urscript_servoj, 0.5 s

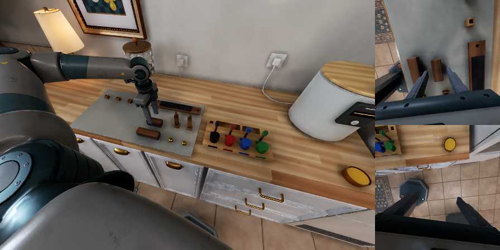R joints 158 78 -130 129 -64 103 -131, 370 -424 1227, 0 0 -100, 0 -100 0, 128. L joints 99 77 -110 122 -94 79 -31, 457 441 985, 0 0 -100, 97 25 0, 59. Torso joints 783. Base. Head 30 50. Camera 120 39 1503, 56 32 -77, 50 -87 0
servoj([2.7569, 1.3551, -2.2769, 2.2507, -1.1090, 1.7934, -2.2786]) # right
rq_move(0) # right
servoj([1.7328, 1.3457, -1.9175, 2.1254, -1.6427, 1.3873, -0.5330]) # left
rq_move(137) # left
set_torso([0.783])
set_base([0.000, 0.000, 0.0000])
set_head([0.5228, 0.8702])

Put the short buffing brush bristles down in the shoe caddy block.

servoj([1.7324, 1.3422, -1.9170, 2.1257, -1.6426, 1.3871, -0.5297]) # left
set_base([0.000, 0.000, -0.0005])
